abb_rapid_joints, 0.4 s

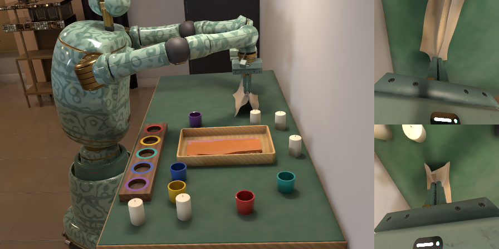R joints 120 4 -110 45 -101 105 -86, 671 -84 902, -1 -1 -100, -100 -1 1, 2. L joints 108 7 -80 49 127 -121 -7, 669 85 903, 1 -1 -100, -100 1 -1, 2. Torso joints 179. Base. Camera 577 -1522 1467, -10 89 -44, 99 7 -8
T_ROB_R: MoveAbsJ [119.6,4.5,-109.8,45.3,-100.7,105.5,-86.1], vmax, fine, tool0;
T_ROB_R: g_MoveTo 2.1;
T_ROB_L: MoveAbsJ [108.4,7.5,-80.5,49.3,126.6,-121.3,-7.3], vmax, fine, tool0;
T_ROB_L: g_MoveTo 1.8;
Set_torso [178.9];
Set_base [0.0,0.0,0.0];

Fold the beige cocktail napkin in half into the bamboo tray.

T_ROB_R: MoveAbsJ [123.6,7.4,-107.0,59.4,-101.2,105.7,-62.3], vmax, fine, tool0;
T_ROB_L: MoveAbsJ [109.4,10.5,-77.7,51.6,128.9,-126.6,-17.9], vmax, fine, tool0;
T_ROB_L: g_MoveTo 2.1;
Set_base [0.0,0.2,0.0];
